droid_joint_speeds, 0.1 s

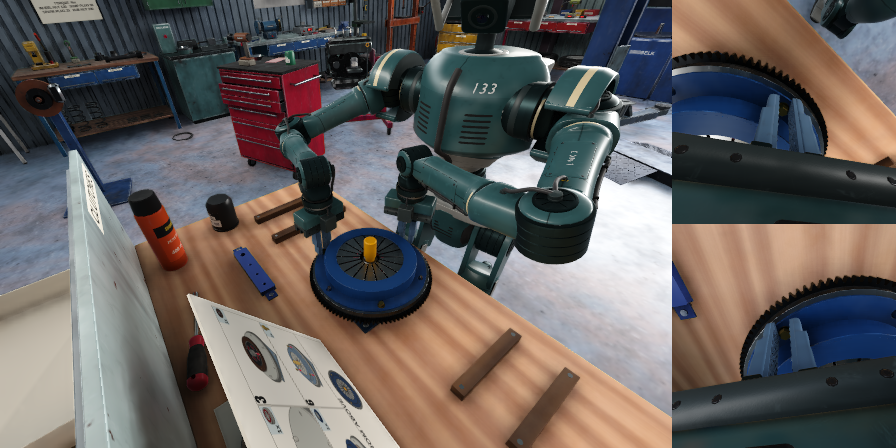R joints 66 33 -74 104 -109 97 160, 433 -116 87, -1 0 -100, -100 6 1, 14. L joints 82 15 -100 126 -104 86 -48, 261 10 88, 1 1 -100, -35 94 1, 12. Torso joints 483. Base. Camera 777 347 593, -52 -61 -60, -74 68 -5

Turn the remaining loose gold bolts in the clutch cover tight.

[0.14, 0.01, -0.18, -0.05, 0.09, -0.11, -1.97, 0.78, 0.16, 0.03, -0.14, 0.04, 0.04, -0.18, -1.88, 1.00, 0.000, 0.000, 0.000, 0.00]
